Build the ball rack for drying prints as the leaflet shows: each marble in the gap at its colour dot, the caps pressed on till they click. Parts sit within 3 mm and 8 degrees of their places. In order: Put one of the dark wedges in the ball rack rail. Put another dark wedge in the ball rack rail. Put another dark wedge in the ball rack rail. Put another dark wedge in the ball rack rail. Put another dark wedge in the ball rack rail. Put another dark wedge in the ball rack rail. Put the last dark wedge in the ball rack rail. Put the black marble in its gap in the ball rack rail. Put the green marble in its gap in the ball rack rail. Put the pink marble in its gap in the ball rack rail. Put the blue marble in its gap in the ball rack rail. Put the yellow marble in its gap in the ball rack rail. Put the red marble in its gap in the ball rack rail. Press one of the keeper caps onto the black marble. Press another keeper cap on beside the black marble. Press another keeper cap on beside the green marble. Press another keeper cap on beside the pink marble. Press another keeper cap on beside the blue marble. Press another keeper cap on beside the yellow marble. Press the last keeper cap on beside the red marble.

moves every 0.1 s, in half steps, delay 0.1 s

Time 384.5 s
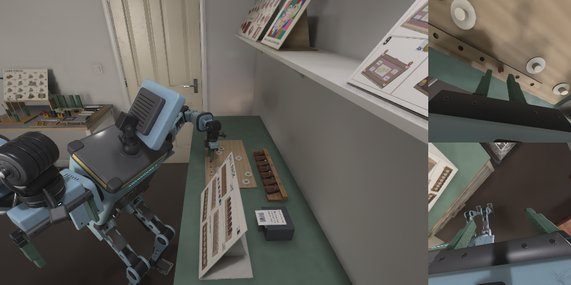C530 R419604322499600500453499412110e349579334 L492686519490599496533500406034e445636579

L500500500
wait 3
L501506498501502498500
L501514498
L503522500
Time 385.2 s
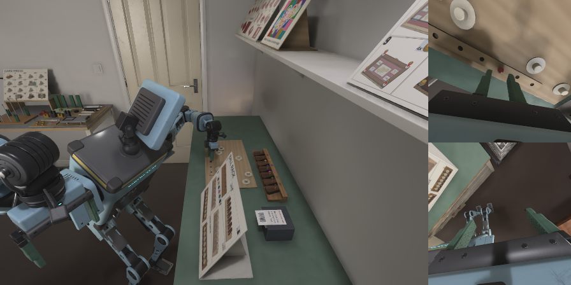C530 R419604322499600500453499412110e349579334 L492687519490599497532500405034e446636579

L503528500
L500526500
L500518500
L500508500
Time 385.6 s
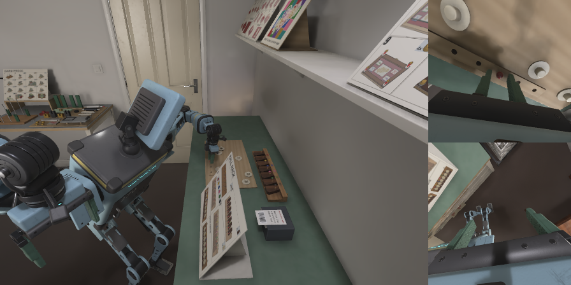C530 R419604322499600500453499412110e349579334 L492693519490599497532500405034e446635579

hold
hold
L500500500500500500466
hold
hold
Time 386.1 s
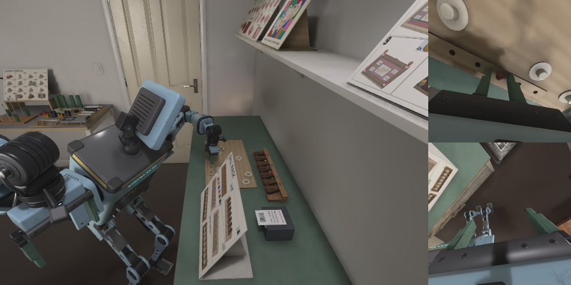C530 R419604322499600500453499412110e349579334 L492693519491600497532500405033e446635579

hold
hold
hold
L500486500
L502470501e499508502
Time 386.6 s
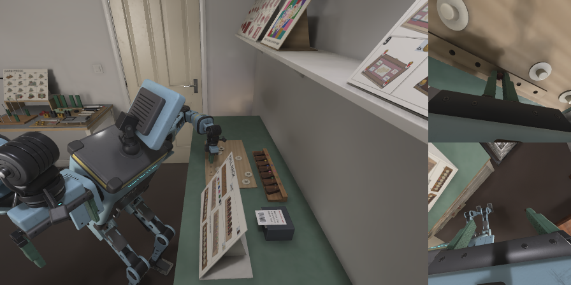C530 R419604322499600500453499412110e349579334 L492693519491599497532500405014e446635579

L513454503501504498500e512512497
L532446505501510496500
L568452510502518491500
L600462514504526488500
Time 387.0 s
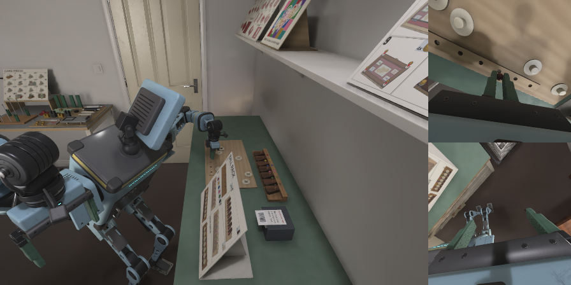C530 R419604322499600500453499412110e349579334 L497683520493600498527500404014e451637578

L622476516503532490500
L631486518502536494500
L632494519500536497500
L632500519500536497500
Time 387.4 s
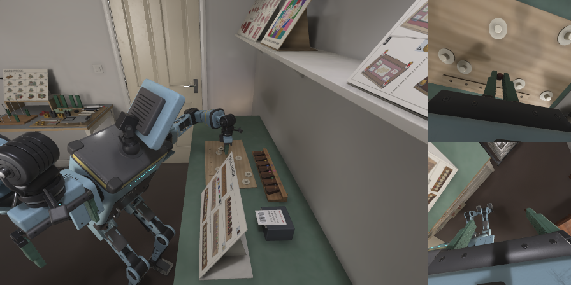C530 R419604322499600500453499412110e349579334 L520678523499600500506500400014e463638573

L631502521501538498500
L629504519501538498500
L622508516501534498500e579506435
L615512516501532498500
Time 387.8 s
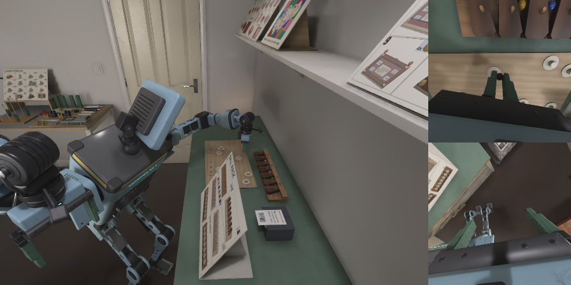C530 R419604322499600500453499412110e349579334 L549677527499600499478499402014e482641562

L600516514501528498500
L589522513501524498500
L573522511501520498500
L552516508501514498500
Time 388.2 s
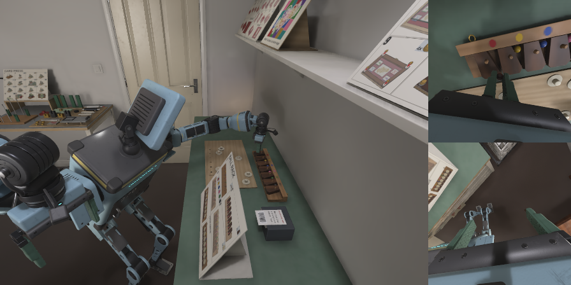C530 R419604322499600500453499412110e349579334 L573681530499600499457499410014e499641541

L529510505501508498500
L512504504501504498500
hold
hold
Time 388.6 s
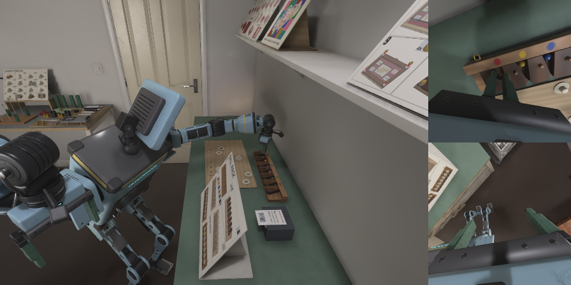C530 R419604322499600500453499412110e349579334 L578682531500600500452500412014e502640536

hold
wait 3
L500508500
L498516499
L498520499
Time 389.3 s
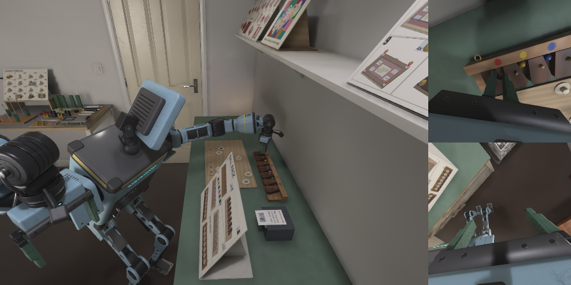C530 R419604322499600500453499412110e349579334 L578684531500600500452500412014e502641537

L500518500
L500510500
L500504500
hold
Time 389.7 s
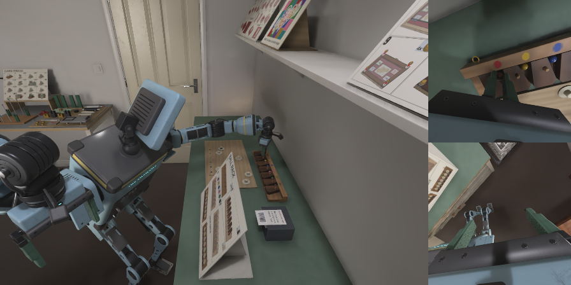C530 R419604322499600500453499412110e349579334 L578687531500600500452500412014e502642537

hold
L500500500500500500510
L500500500500500500507
hold
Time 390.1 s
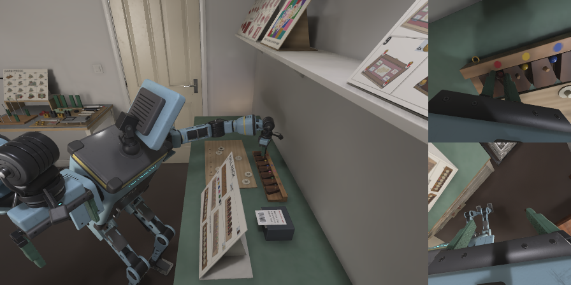C530 R419604322499600500453499412110e349579334 L578687531500600500452500412021e502642537

hold
L500494500
L500480500
L496466492
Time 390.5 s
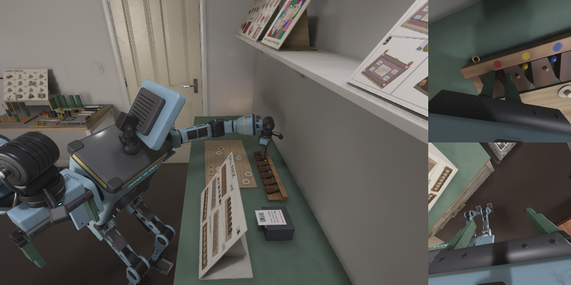C530 R419604322499600500453499412110e349579334 L578685531500600500452500412021e502642537

L489456479
L473458456500498500500
L454468429
L442480409500496500500
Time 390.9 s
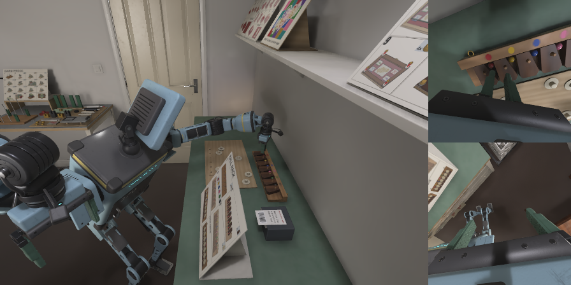C530 R419604322499600500453499412110e349579334 L572677522500600500453500412021e499640541

L434488396500494500500
L431496390500494500519
L429502389e499502502
L431512393499496502500
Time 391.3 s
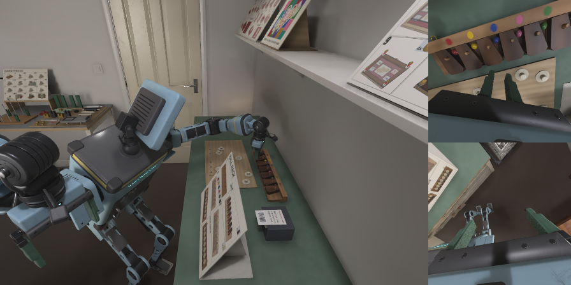C530 R419604322499600500453499412110e349579334 L557675499501600501456501410038e498642544

L436522397497494500500
L443534407
L449544420499498502500
L461542439499498502500
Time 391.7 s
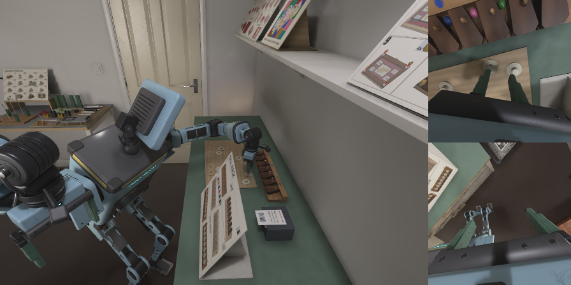C530 R419604322499600500453499412110e349579334 L546681481501600500458500409040e499644542

L475530460
L489516479500498500500
hold
L498502499
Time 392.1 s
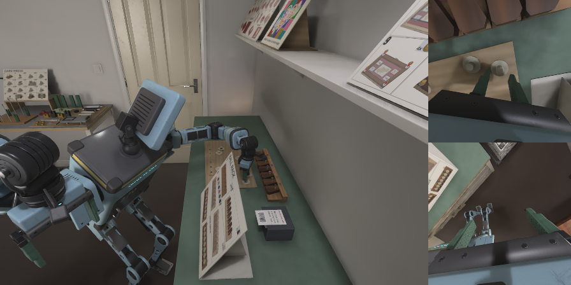C530 R419604322499600500453499412110e349579334 L541686473500600500460500409040e501647538

hold
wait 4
L504504501
L507512501
L506524499499500502500
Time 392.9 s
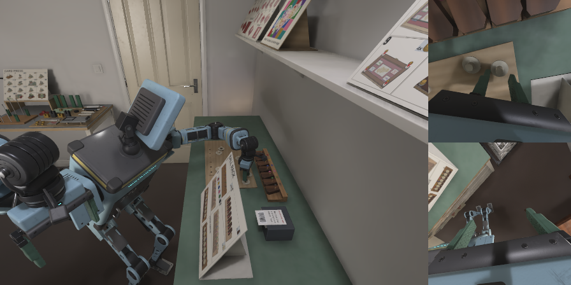C530 R419604322499600500453499412110e349579334 L541687473500600500460500409040e501647538

L503530500
L502526501
L500518500
L500508500
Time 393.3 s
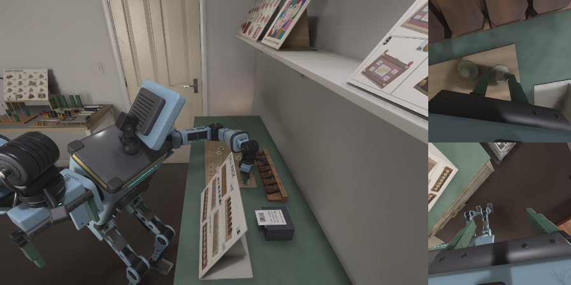C530 R419604322499600500453499412110e349579334 L542693473499600500460499409040e501649538

hold
hold
L500500500500500500460
hold
hold
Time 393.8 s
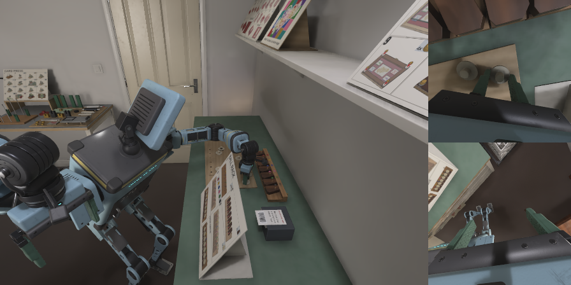C530 R419604322499600500453499412110e349579334 L542693473500600500460499409027e501649538

hold
hold
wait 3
L500486500
L501470498
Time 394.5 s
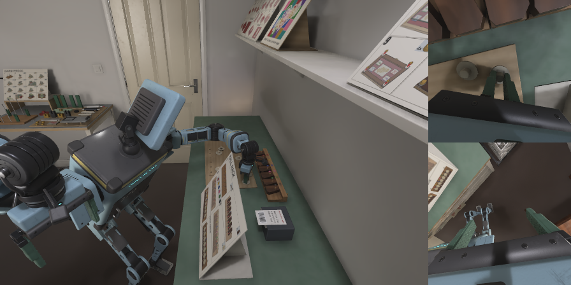C530 R419604322499600500453499412110e349579334 L542693473500600500460499409017e501649538

L509448495
L520434488e516474472
L552438469e529470444
L582456450
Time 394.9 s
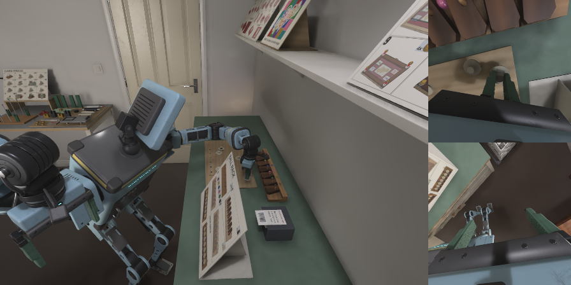C530 R419604322499600500453499412110e349579334 L544683472500600500460499409017e502646536

L593480443
L591498444
L585510449
L574522456
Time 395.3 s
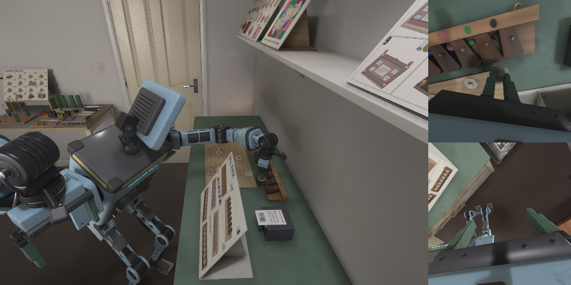C530 R419604322499600500453499412110e349579334 L563677461499600500460499409017e510641514

L561526464
L542522475501500498500
L525514484
L512506494
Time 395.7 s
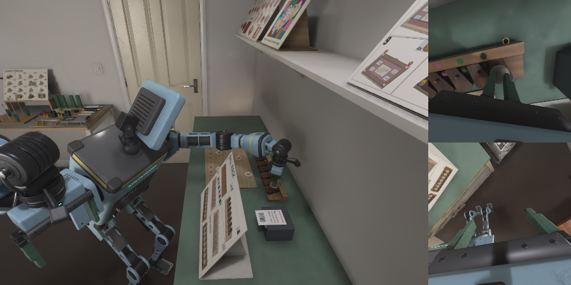C530 R419604322499600500453499412110e349579334 L576681453500600500460500408017e511639492

hold
hold
hold
hold
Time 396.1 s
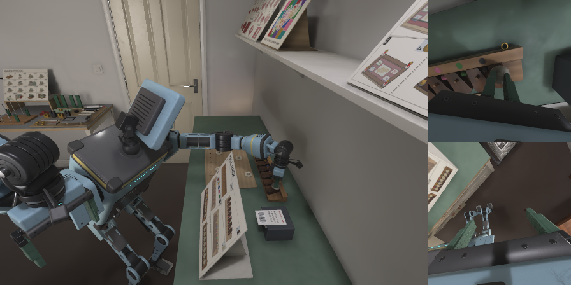C530 R419604322499600500453499412110e349579334 L577681452500600500460500409017e511639491

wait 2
L500502500
L500506500
L498510499
L498512499
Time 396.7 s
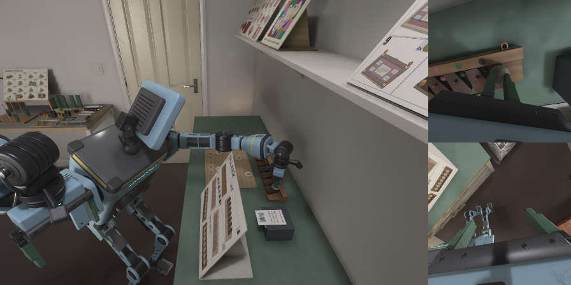C530 R419604322499600500453499412110e349579334 L577682452500600500460500409017e511639491

L500512500
L501514498
L501514498
L501512498
